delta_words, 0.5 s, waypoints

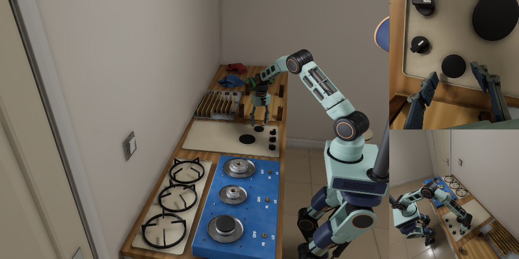R 341 978 1684, -1 100 0, -97 -1 -26, 74. Base. Camera 1886, -3 51 86, 100 5 0

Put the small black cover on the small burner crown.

R down 31 near 1 tipaway 0 B500500500
